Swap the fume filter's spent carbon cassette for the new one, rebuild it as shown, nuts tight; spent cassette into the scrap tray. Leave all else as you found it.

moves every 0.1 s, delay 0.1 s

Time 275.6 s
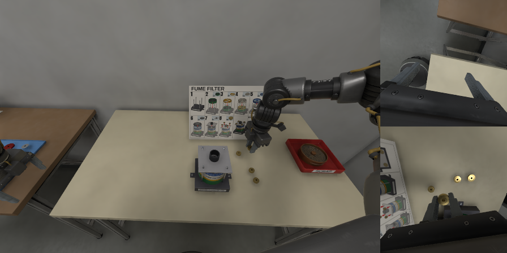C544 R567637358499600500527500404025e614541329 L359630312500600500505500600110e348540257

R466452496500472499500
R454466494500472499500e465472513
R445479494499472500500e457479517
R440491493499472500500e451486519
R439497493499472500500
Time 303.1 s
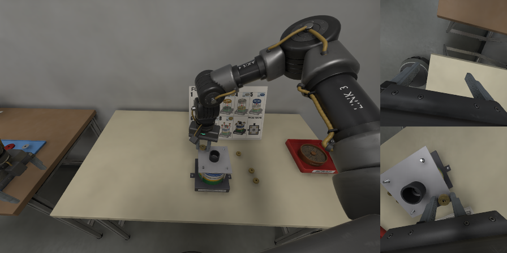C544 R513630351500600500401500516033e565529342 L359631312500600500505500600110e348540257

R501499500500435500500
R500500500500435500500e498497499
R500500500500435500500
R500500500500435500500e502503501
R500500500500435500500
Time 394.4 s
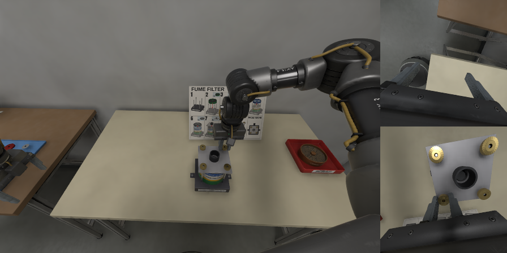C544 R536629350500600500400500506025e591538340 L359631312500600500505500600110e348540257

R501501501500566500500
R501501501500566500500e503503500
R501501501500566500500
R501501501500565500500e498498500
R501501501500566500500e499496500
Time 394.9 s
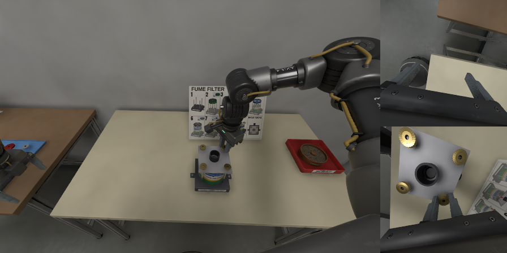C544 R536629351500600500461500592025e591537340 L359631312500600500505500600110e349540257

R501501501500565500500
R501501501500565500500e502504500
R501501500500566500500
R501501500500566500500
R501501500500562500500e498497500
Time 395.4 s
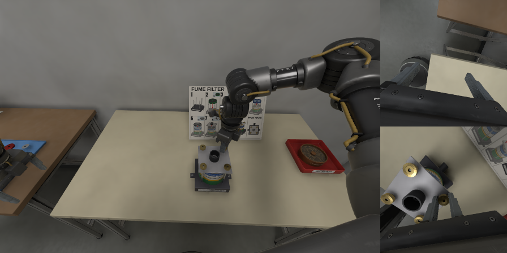C544 R535629351500600500564500577025e591538340 L359631312500600500505500600110e349540257

R501501500500540500500
R501501500500518500500
Re500496499
hold
hold
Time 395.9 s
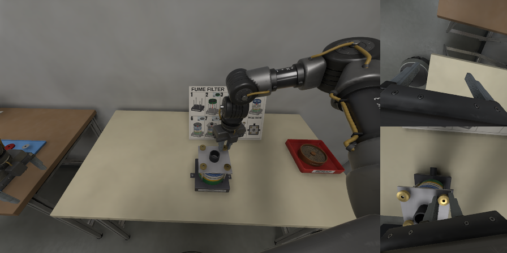C544 R536630351500600500596500528025e591537340 L359631312500600500505500600110e349540257

hold
R501501500500499500510
R501501500500499500508
hold
hold
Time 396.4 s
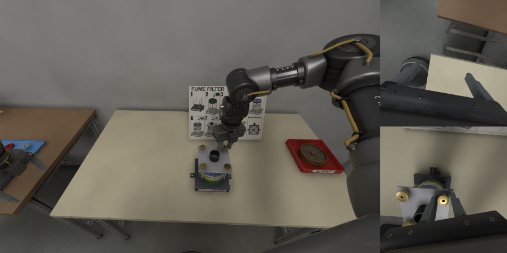C544 R536630351500600500596500528033e590536340 L359630312500600500505500600110e349540257

R500499500500487500500
R500499499500464500500
R499499499500444500500
R500500499500436500500e496494500
R500500500500434500500
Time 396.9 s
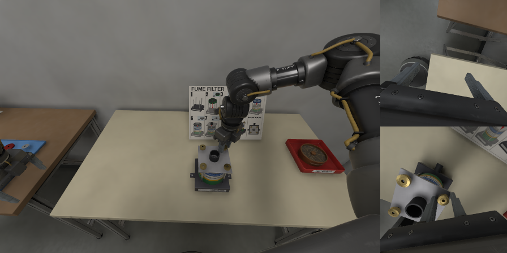C544 R536630351500600500570500572033e590535340 L359630312500600500505500600110e348540257

R500500500500435500500
R500500500500434500500e497493499
R500500500500434500500
R500499500500435500500
R500500500500435500500e497492499
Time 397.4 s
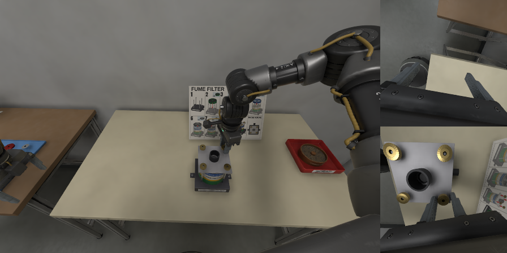C544 R536630351500600500468500595033e588532339 L359630312500600500505500600110e348540257

R500500500500434500500
R500500500500434500500
R500499499500435500500e497493499
R501499500500435500500
R500499500500435500500e502501500
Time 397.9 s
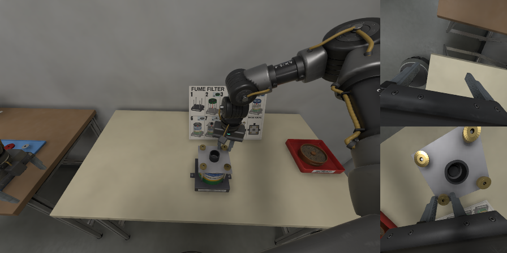C544 R536630351500600500401500514033e587529339 L359630312500600500505500600110e348540257

R500500500500434500500
R500501500500435500500
R501500500500435500500
R500500500500435500500e502501500
R500499500500435500500
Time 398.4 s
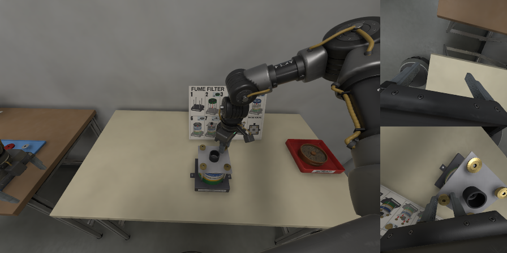C544 R536630351500600500443500418033e587528339 L359630312500600500505500600110e348540256

R500500500500435500500
R500499500500435500500
R500500500499435500500e502501500
R500500500499435500500
R500500500500435500500
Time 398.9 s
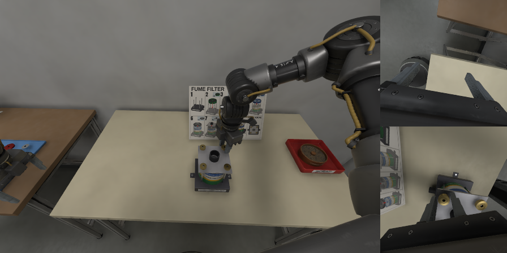C544 R536629351500600500547500411033e587528339 L359630312500600500505500600110e349540257

R500499500500434500500
R500500499500448500480
R500500499500472500500
R500500500500491500500
hold
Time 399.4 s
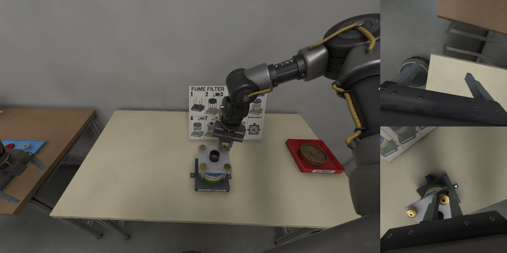C544 R536629351500600500596500472024e586527339 L359630312500600500505500600110e349540257

R500500500500513500500
R500500500500537500500
R500500500500556500500
R500500500500564500500e504506501
R500500500500565500500
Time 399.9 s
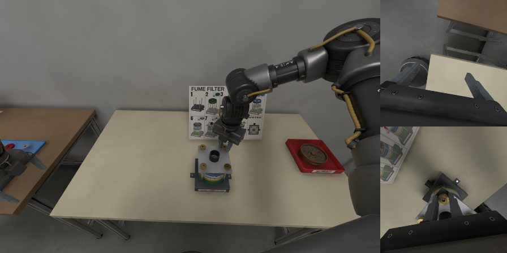C544 R536629351500600500570500428024e587529339 L359630312500600500505500600110e348540256

R500500500500565500500
R500500500500565500500e503507501
R500500500500565500500
R500500500500565500500
R500500500500566500500e504504500
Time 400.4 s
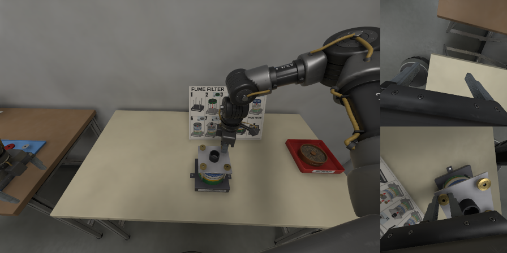C544 R536630351500600500469500405024e589533339 L359631312500600500505500600110e348540257

R500500500500566500500
R500500500500566500500
R500500500500565500500
R500500500500565500500e501506501
R500500500500565500500
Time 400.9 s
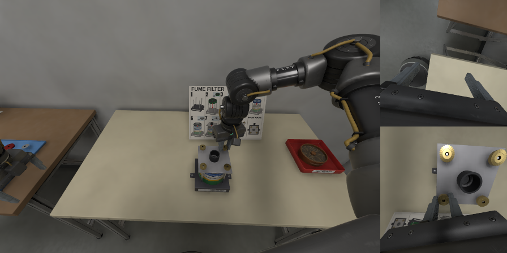C544 R536630351500600500401500485024e590536340 L359630312500600500505500600110e348540257

R500500500500565500500
R500500500500566500500e499500500
R500500500500565500500e498493499
R501500500500565500500
R501500500500565500500e500502500
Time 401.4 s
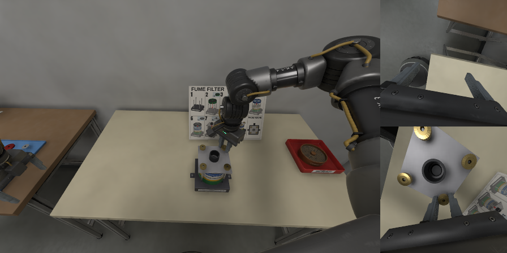C544 R535630351500600500442500582024e590536340 L358630312500600500505500600110e348540257

R501500500500565500500
R500500500500566500500e501499500
R500500500500566500500e497496500
R501500500500565500500
R501500500500565500500e501501500
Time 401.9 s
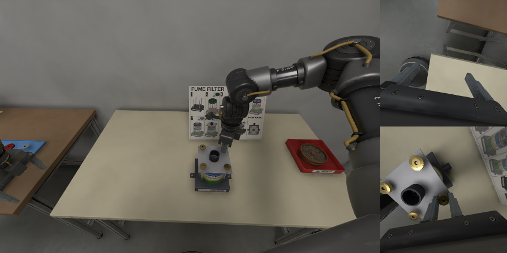C544 R535630351500600500547500588024e590537340 L359630312500600500505500600110e348540257

R501500500500565500500
R501500500500552500500
R500500500500529500500
hold
hold
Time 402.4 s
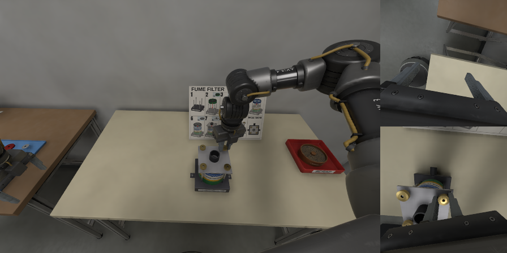C544 R536630351500600500596500528024e591538340 L359631312500600500505500600110e349540257

hold
R500500500500500500510
R501500500500500500509
hold
hold
R500500500500486500500
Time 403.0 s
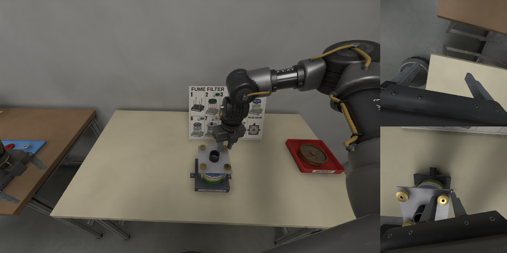C544 R536630351500600500596500527033e591538340 L359631312500600500505500600110e348540257

R499500500500463500500e497495500
R499499500500444500500
R500499500500437500500
R501500499500435500500e498493499
R501500499500435500500
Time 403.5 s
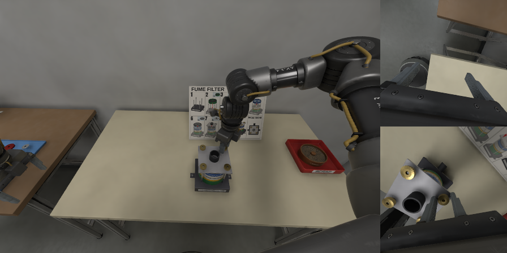C544 R536630351500600500553500585033e590537340 L359631312500600500505500600110e349540257

R500500500500434500500
R500500500500435500500e497493499
R500500500500434500500
R500499500500434500500
R500499500500435500500e498492499
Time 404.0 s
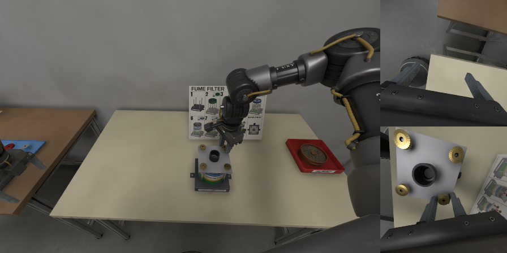C544 R536629351500600500448500585033e589533339 L359630312500600500505500600110e349540256

R500500500500435500500
R500500500500435500500
R500500500500435500500e498492499
R501500500500434500500
R500500499500434500500
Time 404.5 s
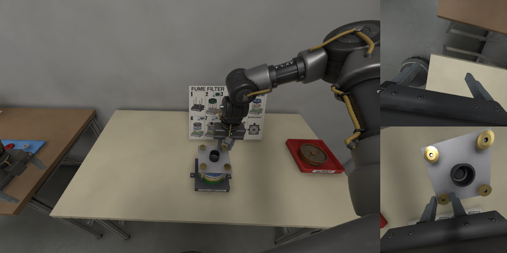C544 R536630351500600500400500493033e587530339 L359630312500600500505500600110e348540256

R500500499500435500500
R500500500500434501500e502502500
R500500500500435501500
R500500500500435500500
R500499500500435500500
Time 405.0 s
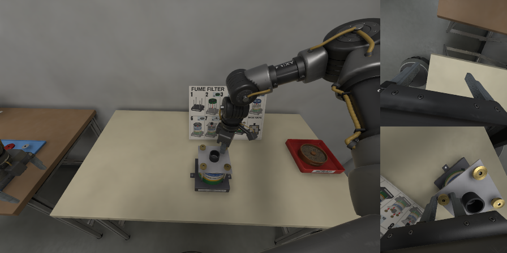C544 R536630350500600500461500408033e587529339 L359631312500600500505500600110e348540257

R500499500500434500500e501502500
R500500500500435500500
R501501500500434500500
R501500500500434500500
R500499500500435500500
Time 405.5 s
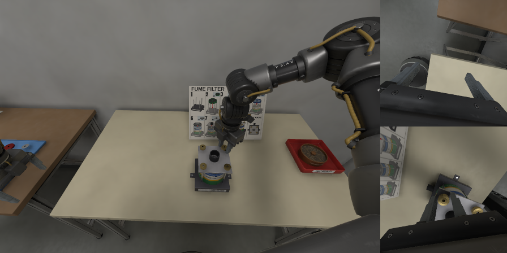C544 R536630351500600500565500424033e587529339 L359630312500600500505500600110e348540257

R500499500500448500480
R500500500500472500500
hold
R500500500500499500500
hold
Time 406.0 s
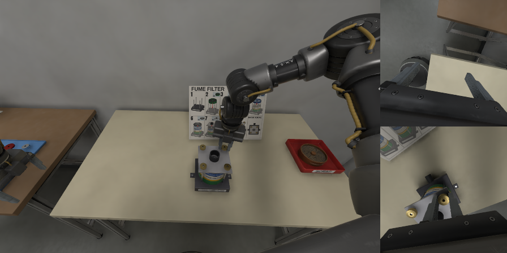C544 R536629351500600500596500472024e586527339 L359630312500600500505500600110e349540257

hold
R500500500500513500500e499499500
R500500500500537500500
R500500500500556500500
R500500500500564500500e503506501
R500500500500565500500
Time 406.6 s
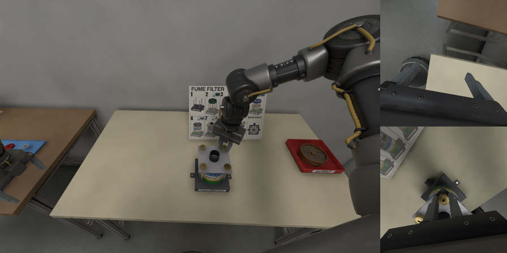C544 R536629351500600500577500436024e587528339 L359630312500600500505500600110e348540257

R500500500500566500500
R500500500500566500500e503506501
R500500500500566500500
R500500500500566500500
R500500500500565500500
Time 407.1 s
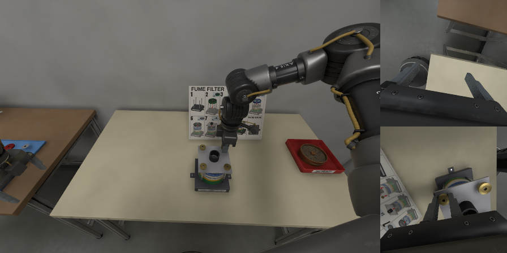C544 R536630351500600500479500402024e588531339 L358630312500600500505500600110e348540257

R500500500500565500500e504504500
R500500500500566500500
R500500500500565500500
R500500500500565500500
R500500500500565500500e501506501
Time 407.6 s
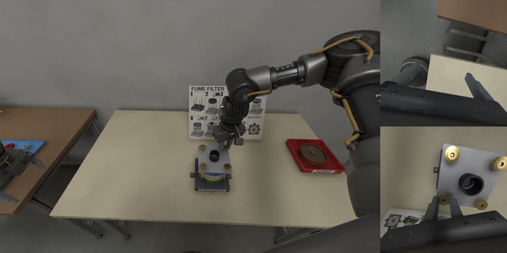C544 R536629351500600500403500475024e590534339 L359630312500600500505500600110e349540257

R500500500500565500500
R501500500500566500500
R501500500500565500500e501504500
R501500500500566500500e498494499
R501500500500565500500
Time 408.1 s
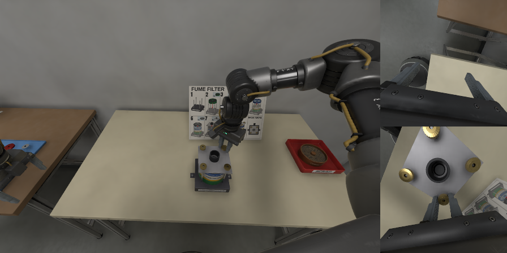C544 R536630350500600500434500575024e591538340 L359631312500600500505500600110e349540257

R501500500500566500500e498500500
R501500500500566500500
R501500500500565500500e500502500
R501500500500565500500e497497500
R501500500500565500500e496495500
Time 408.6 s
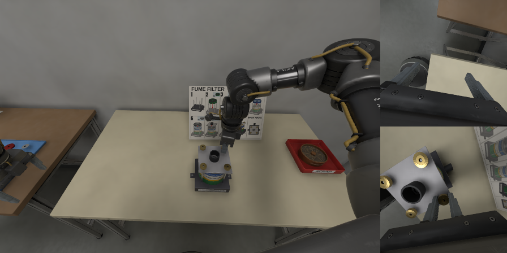C544 R536630351500600500537500593024e591538340 L359630312500600500505500600110e349540256

R501500500500565500500
R501500500500553500500
R501500500500529500500
hold
R501500500500501500500
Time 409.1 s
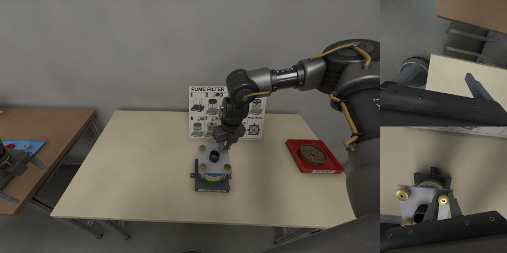C544 R536630351500600500596500529024e591538340 L359631312500600500505500600110e349540257

hold
R501500500500500500510
R501500500500500500509
hold
hold
R500500500500496500500
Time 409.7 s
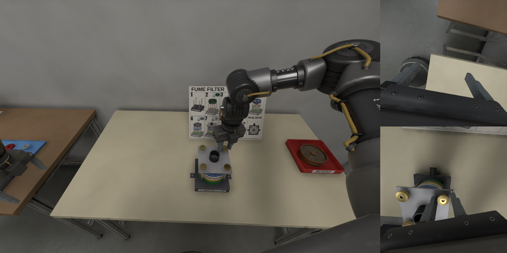C544 R536630351500600500596500527033e591538340 L359631312500600500505500600110e348540257

R499500500500476500500e496496500
R499500499500453500500
R500500499500438500500e496492499
R500500499500435500500
R500500500500434500500
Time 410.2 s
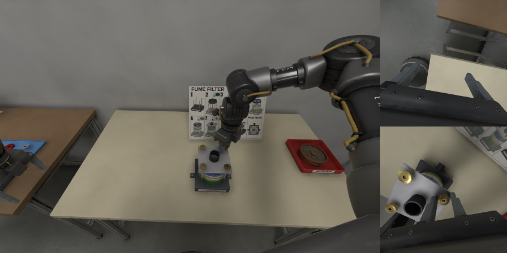C544 R536630350500600500562500579033e590536340 L359631312500600500505500600110e349540257

R500499500500435500500e497492499
R500500500500434500500
R500499500500435500500
R500500500500435500500e496494500
R501500500500435500500
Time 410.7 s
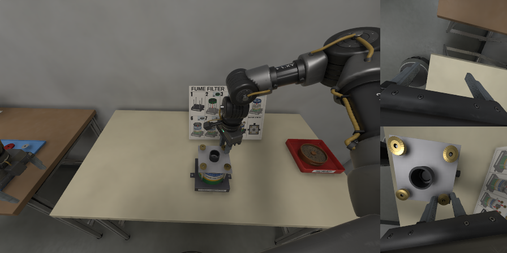C544 R536630351500600500458500591033e589533339 L359630312500600500505500600110e349540257

R501500500500434500500
R500500500500434500500e496493499
R500500500500435500500
R500499500500435500500
R500499499500434500500
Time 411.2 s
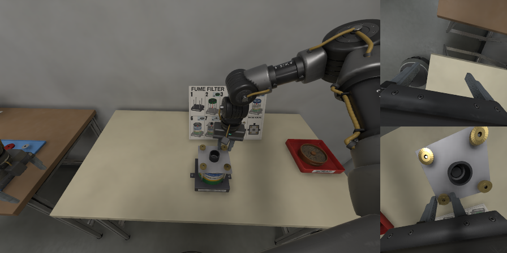C544 R536630351500600500400500504033e587530339 L359630312500600500505500600110e348540257

R500500500500434501500e501501500
R500500500500435501500
R500500500500435500500
R500500500500435500500
R500500500500434500500e502503500
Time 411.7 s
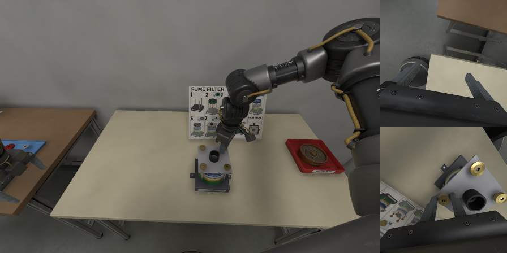C544 R536630350500600500451500413033e587529339 L358631312500600500505500600110e348540256

R500500500500435500500
R501500500500435500500
R501499500500435500500
R500500500500435500500e502500500
R499500500500435500500
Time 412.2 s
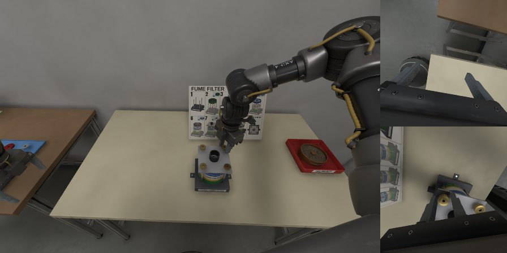C544 R536630351500600500556500417033e587528339 L358630312500600500505500600110e348540256

R500500500499439500480
R500500500500459500500
R500500500500482500500
hold
R500500499500504500500
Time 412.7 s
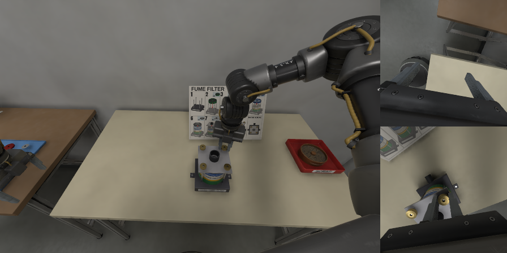C544 R536630351500600500596500472024e586528339 L358630312500600500505500600110e348540257

R500500499500525500500
R500500499500547500500
R500500499500561500500
R500500500500565500500
R500500500500565500500
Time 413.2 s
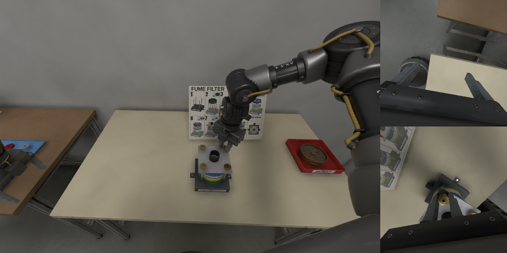C544 R536630350500600500562500421024e587530339 L358630312500600500505500600110e348540256

R500500500500566500500e502506501
R500500500500566500500
R500500500500565500500
R500500500500565500500e503505500
R500500500500565500500
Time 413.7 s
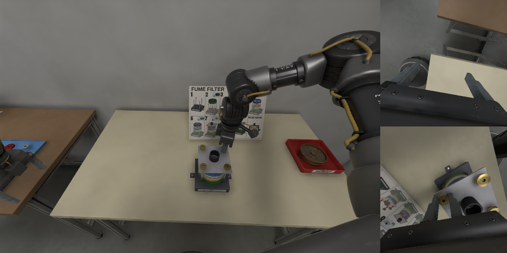C544 R536630351500600500457500410024e589534339 L359631312500600500505500600110e348540257

R500500500500565500500
R500500500500565500500
R500500501500565500500e500506501
R500500501500566500500
R500500501500566500500e499499500
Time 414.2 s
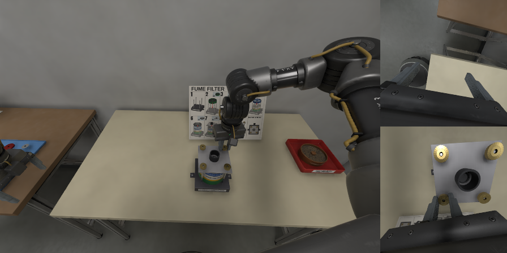C544 R536630351500600500400500496024e590537340 L359630312500600500505500600110e348540257

R501500501500566500500e497493499
R501500501500566499500
R501500501500566499500
R501500500500565500500
R501500500500565500500e499498500
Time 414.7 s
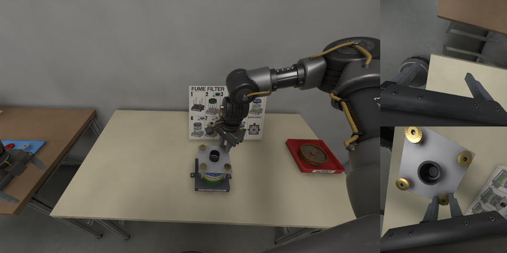C544 R536630351500600500452500588024e591537340 L359630312500600500505500600110e349540257

R501500500500566500500e497491499
R501500500500566500500
R501500500500565500500
R501500500500566500500
R501500500500566500500e500505501
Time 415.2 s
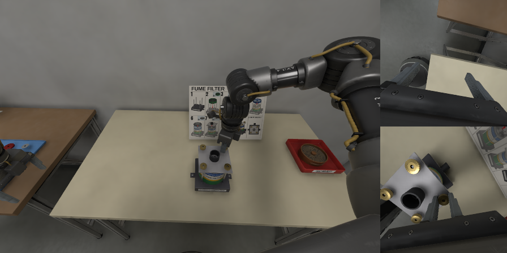C544 R536630351500600500556500583024e591537339 L359630312500600500505500600110e349540256

R501500500500562500500
R501500500500540500500
R501500500500518500500
hold
hold
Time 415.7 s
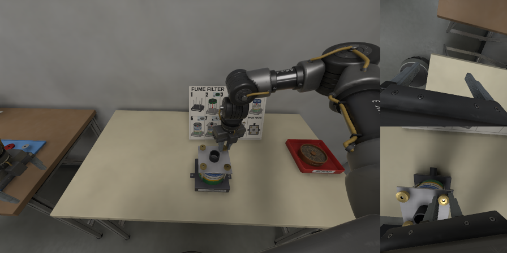C544 R536630351500600500596500527024e591539340 L359631312500600500505500600110e349540257

R501500499499500500510
R501500499499496500509
R501500499500475500500
R500500500500453500500e498494500
R500500500500438500500
R499500500500435500500
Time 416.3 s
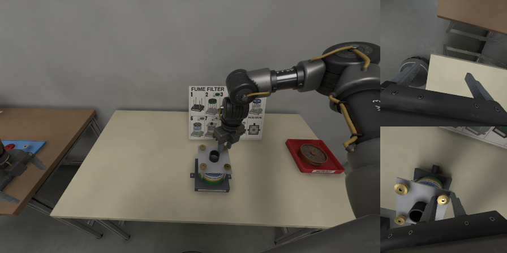C544 R536630351500600500584500554033e591539340 L358631312500600500505500600110e348540257

R499500500500435500500e499491499
R500499500500435500500
R500499500500434500500
R500499500500435500500
R500500500500434500500e499492499
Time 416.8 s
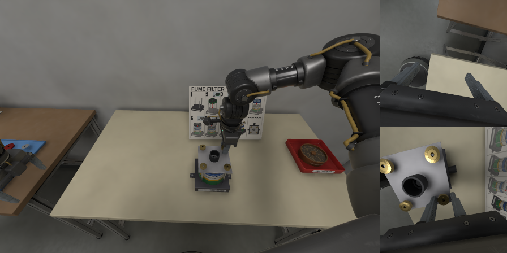C544 R536630351500600500490500600033e590535340 L359630312500600500505500600110e348540257

R500500500500435500500
R500500499500434500500
R500500499500434500500e498492499
R500500500500435500500
R501500500500435500500
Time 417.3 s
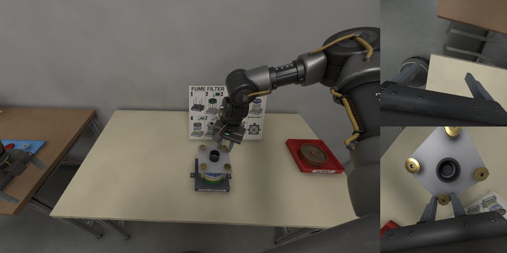C544 R536630350500600500407500536033e588532339 L359630312500600500505500600110e349540256

R500499500500434500500e497493499
R500500500500435500500
R500500500500435500500
R501500500499434500500
R500499500499434500500e502501500
